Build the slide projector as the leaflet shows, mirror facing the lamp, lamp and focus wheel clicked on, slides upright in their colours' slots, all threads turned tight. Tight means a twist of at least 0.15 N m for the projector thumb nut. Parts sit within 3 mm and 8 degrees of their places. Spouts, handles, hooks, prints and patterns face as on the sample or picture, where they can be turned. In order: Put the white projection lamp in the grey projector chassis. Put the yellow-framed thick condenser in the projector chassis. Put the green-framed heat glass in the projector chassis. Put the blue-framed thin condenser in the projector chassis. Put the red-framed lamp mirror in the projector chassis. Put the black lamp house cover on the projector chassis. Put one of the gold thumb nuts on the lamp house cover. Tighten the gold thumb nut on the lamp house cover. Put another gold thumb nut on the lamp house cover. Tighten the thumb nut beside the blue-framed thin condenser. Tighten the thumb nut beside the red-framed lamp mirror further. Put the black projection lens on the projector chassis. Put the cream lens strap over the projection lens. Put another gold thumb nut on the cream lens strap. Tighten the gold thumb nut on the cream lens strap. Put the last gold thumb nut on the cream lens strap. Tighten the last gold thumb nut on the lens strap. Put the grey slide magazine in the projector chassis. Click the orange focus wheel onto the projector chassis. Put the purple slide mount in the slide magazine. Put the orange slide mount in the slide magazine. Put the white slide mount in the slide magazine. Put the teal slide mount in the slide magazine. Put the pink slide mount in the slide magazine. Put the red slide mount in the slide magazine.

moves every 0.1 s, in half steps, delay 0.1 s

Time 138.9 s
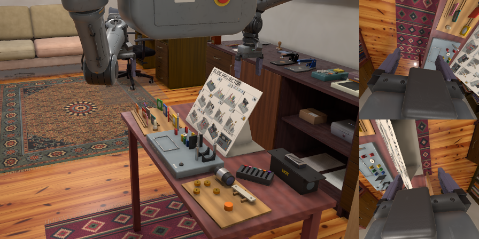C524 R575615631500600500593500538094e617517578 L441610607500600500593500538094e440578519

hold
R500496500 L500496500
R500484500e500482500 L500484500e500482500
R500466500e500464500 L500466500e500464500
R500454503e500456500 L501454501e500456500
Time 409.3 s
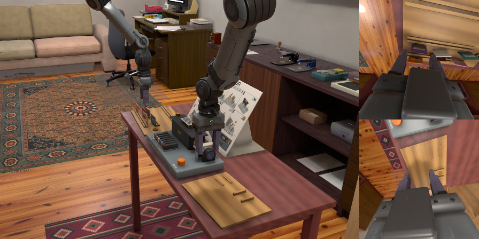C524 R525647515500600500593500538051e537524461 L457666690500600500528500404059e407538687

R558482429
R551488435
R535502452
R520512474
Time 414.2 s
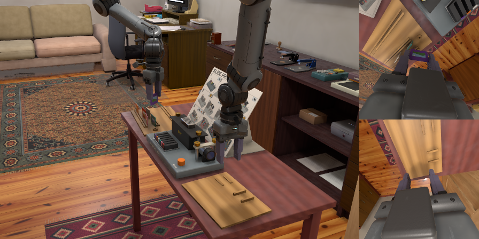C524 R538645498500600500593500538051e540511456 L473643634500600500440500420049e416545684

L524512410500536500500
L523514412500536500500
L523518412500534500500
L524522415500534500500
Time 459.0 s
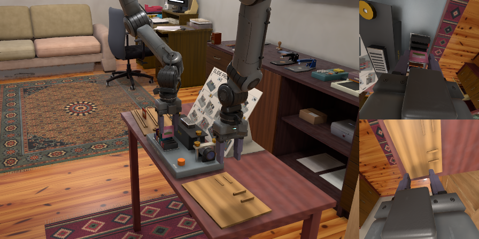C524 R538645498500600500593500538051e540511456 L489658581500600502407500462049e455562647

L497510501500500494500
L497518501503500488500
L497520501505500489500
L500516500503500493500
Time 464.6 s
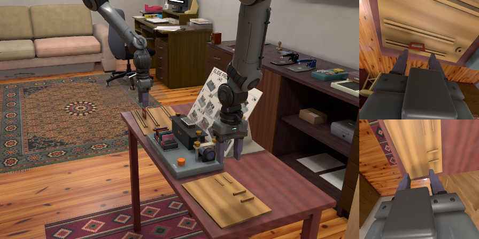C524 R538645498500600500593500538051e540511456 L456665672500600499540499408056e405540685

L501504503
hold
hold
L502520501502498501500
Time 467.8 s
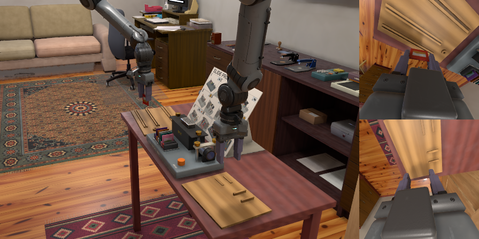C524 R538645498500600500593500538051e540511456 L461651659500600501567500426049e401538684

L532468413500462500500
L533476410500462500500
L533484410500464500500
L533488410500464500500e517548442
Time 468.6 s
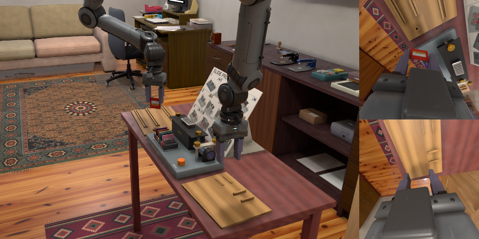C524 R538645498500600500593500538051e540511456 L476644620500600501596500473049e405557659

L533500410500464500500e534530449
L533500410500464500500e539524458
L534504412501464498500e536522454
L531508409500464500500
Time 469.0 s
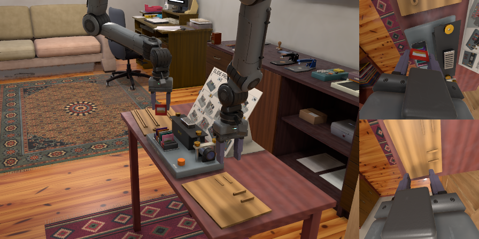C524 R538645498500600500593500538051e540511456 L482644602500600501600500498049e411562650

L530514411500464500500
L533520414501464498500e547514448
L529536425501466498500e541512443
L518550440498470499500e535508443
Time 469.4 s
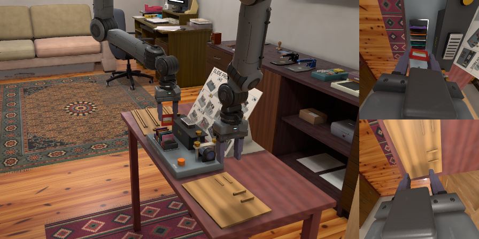C524 R538645498500600500593500538051e540511456 L489648583499600501597500525049e421566639

L513550469498478499500e523504460
L505540489500488500500e514502478
L500524500e506500492
hold
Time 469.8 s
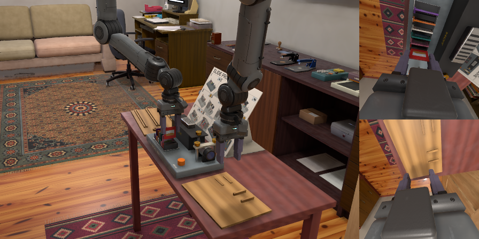C524 R538645498500600500593500538051e540511456 L491658577499600501592501539049e427567629

hold
hold
L496508498501500492500
L496518498504500484500e499500513
L495520502505502487500e500500504
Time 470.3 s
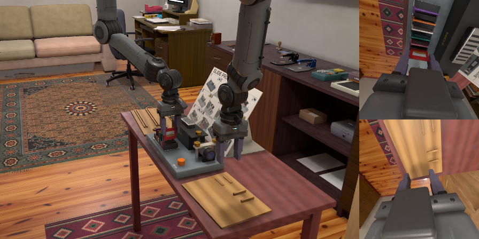C524 R538645498500600500593500538051e540511456 L491659577503600502592496539049e427567630

L497516501503500493500e504500502
L498510499
L494504498
L494504498499500502500
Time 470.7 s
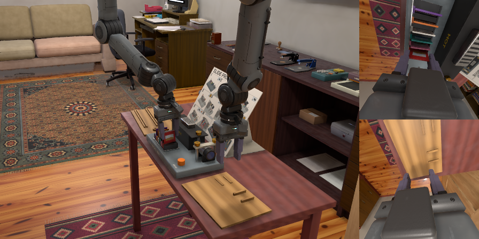C524 R538645498500600500593500538051e540511456 L490662577508600504592491538049e427567630

L500508500498502504500
L502514501496502509500
L504520502495500513500
L502522501496500509500
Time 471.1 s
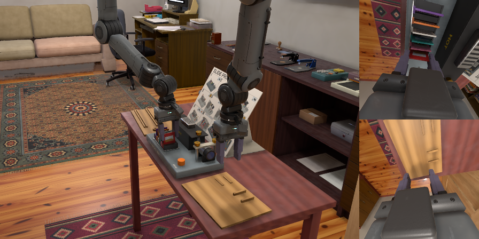C524 R538645498500600500593500538051e540511456 L491664577505600502592494538049e428567629

L502518501498500506500
L502510501
hold
hold
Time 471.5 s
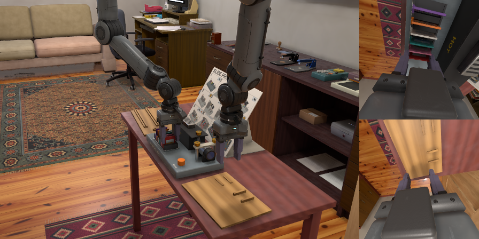C524 R538645498500600500593500538051e540511456 L491668577500600500592500538049e429567625

hold
hold
hold
hold
L500502500
L500500500500500500507
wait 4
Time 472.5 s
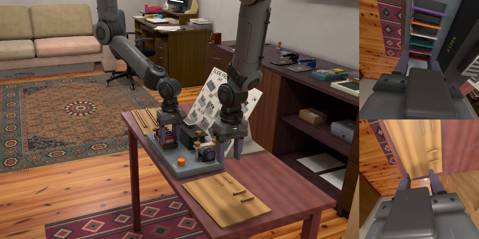C524 R538645498500600500593500538051e540511456 L491668577500600501592500538049e429567625

hold
hold
hold
hold
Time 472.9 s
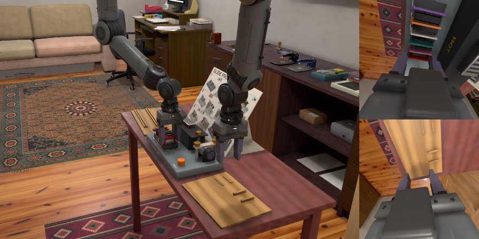C524 R538645498500600500593500538051e540511456 L491668577500600500592500538056e429567625

L500482500
L499460502
L495436507
L489418517
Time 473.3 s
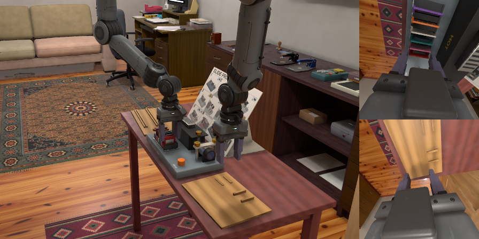C524 R538645498500600500593500538051e540511456 L491662577500600500592500538056e425567628

L477416534
L466424551
L458436565
L454448574
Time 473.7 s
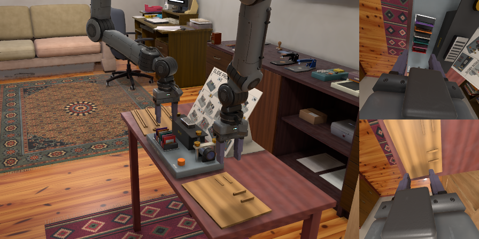C524 R538645498500600500593500538051e540511456 L485644586500600500592500538056e413565639

L450458579
L448466583
L449476581
L455486572
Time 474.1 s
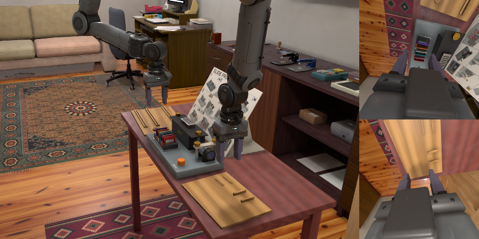C524 R538645498500600500593500538051e540511456 L475635603500600500592500538056e395558645

L468500552e452474506
L481510529e477486508
L494510515e492494503
Le496498498
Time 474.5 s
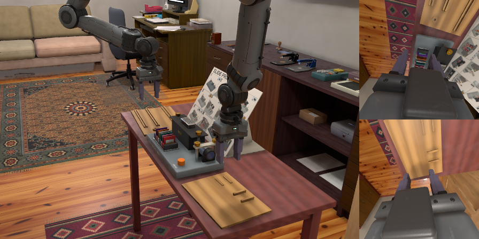C524 R538645498500600500593500538051e540511456 L468635613500600500592500538056e388554645

hold
hold
hold
hold
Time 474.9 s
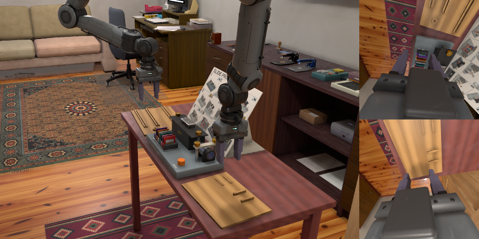C524 R538645498500600500593500538051e540511456 L468635613500600500592500538056e388554645

hold
hold
hold
hold
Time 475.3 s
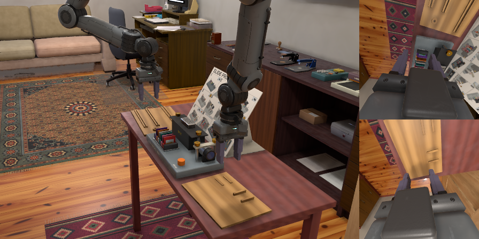C524 R538645498500600500593500538051e540511456 L468635613500600500592500538056e388554645

hold
hold
hold
hold
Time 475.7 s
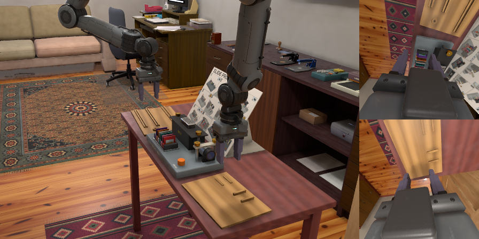C524 R538645498500600500593500538051e540511456 L468635613500600500592500538056e388554645

done
